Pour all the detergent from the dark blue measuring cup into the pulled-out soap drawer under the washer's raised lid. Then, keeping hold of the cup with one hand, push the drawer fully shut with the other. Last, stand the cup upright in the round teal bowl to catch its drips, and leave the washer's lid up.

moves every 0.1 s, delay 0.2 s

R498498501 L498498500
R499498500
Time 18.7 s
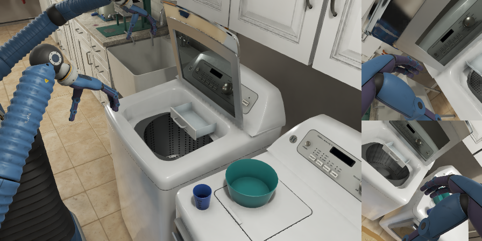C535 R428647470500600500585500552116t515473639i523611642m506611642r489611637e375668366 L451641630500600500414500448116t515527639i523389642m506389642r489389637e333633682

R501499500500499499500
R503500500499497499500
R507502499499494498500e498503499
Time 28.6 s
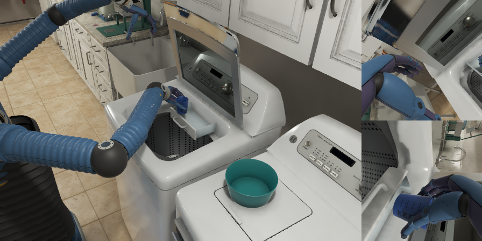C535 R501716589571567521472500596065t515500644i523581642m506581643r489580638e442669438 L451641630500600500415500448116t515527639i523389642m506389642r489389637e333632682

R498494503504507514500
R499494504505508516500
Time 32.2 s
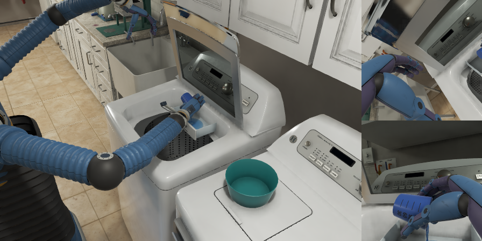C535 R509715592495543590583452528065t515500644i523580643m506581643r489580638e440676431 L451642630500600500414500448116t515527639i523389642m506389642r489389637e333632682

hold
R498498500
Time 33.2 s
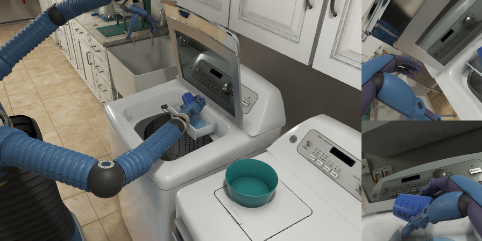C535 R510714591495531595587454520065t515500644i523580643m506581643r489580638e440682430 L451641630500600500414500448116t515527639i523389642m506389642r489389637e333632682

hold
hold
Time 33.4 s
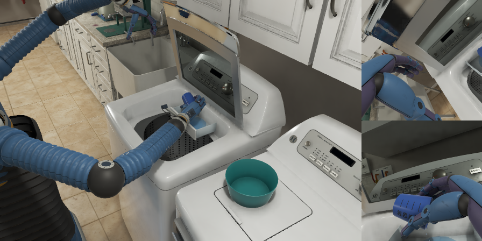C535 R510714591495531595587454520065t515500644i523580643m506581643r489580638e440682430 L451641630500600500414500448116t515527639i523389642m506389642r489389637e333632682

hold
hold
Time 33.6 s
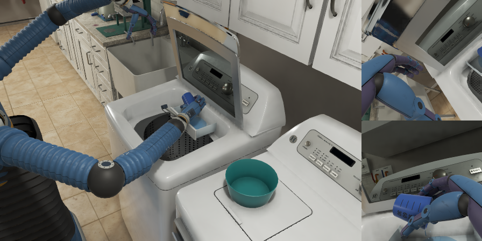C535 R510714591495531595587454520065t515500644i523580642m506581643r489580638e440682430 L451641630500600500414500448116t515527639i523389642m506389642r489389637e333632682

hold
hold
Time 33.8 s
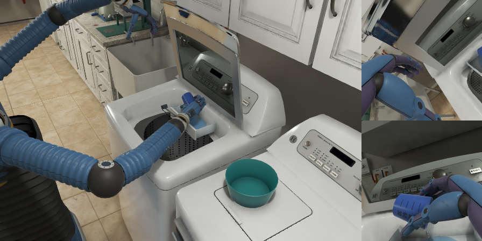C535 R510714591495531595587454520065t515500644i523580643m506581643r489580638e440682430 L451641630500600500414500448116t515527639i523389642m506389642r489389637e333632682

hold
hold
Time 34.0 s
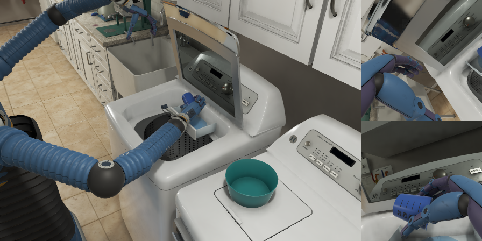C535 R510714591495531595587454520065t515500644i523580643m506581643r489580638e440682430 L451641630500600500414500448116t515527639i523389642m506389642r489389637e333632682

hold
hold
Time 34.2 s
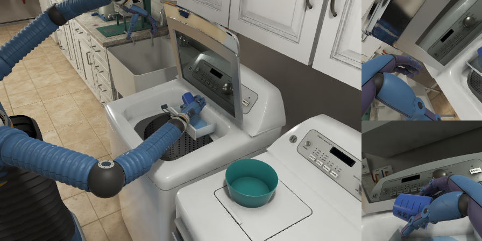C535 R510714591495531595587454520065t515500644i523580643m506581643r489580638e440682430 L451641630500600500414500448116t515527639i523389642m506389642r489389637e333632682

hold
hold
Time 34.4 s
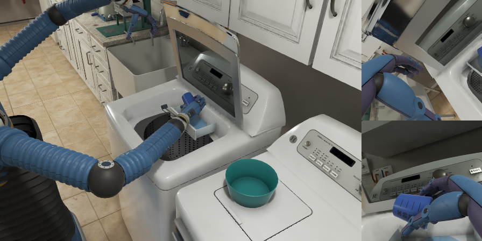C535 R510714591495531595587454520065t515500644i523580643m506581643r489580638e440682430 L451641630500600500414500448116t515527639i523389642m506389642r489389637e333632682

hold
hold
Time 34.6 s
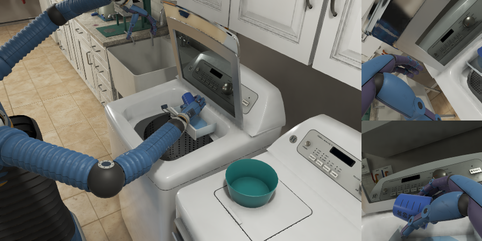C535 R510714591495531595587454520065t515500644i523580642m506581643r489580638e440682430 L451641630500600500414500448116t515527639i523389642m506389642r489389637e333632682

hold
hold
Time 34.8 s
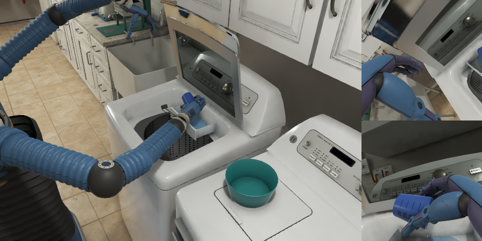C535 R510714591495531595587454520065t515500644i523580642m506581643r489580638e440682430 L451641630500600500414500448116t515527639i523389642m506389642r489389637e333632682

hold
hold
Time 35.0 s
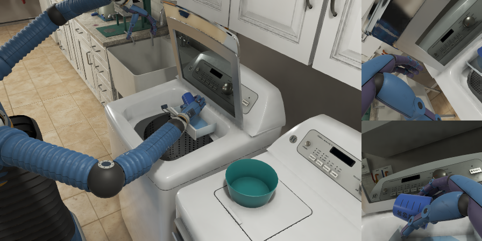C535 R510714591495531595587454520065t515500644i523580642m506581643r489580638e440682430 L451641630500600500414500448116t515527639i523389642m506389642r489389637e333632682

hold
hold
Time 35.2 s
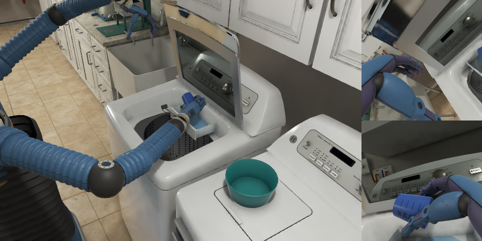C535 R510714591495531595587454520065t515500644i523580643m506581643r489580638e440682430 L451641630500600500414500448116t515527639i523389642m506389642r489389637e333632682

hold
hold
